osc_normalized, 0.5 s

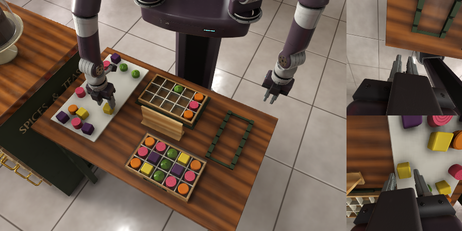R 438 -284 67, 0 0 -100, -10 -99 0, 47. L 292 353 113, 1 0 -100, -26 -97 0, 16. Base. Camera 952 122 939, -51 -12 -85, -24 97 0

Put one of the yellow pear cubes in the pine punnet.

[0.005, 0.002, -0.060, 0.000, 0.000, 0.000, 0.01, 0.000, 0.000, 0.000, 0.000, 0.000, 0.000, 0.65, 0.000, 0.000, 0.000]
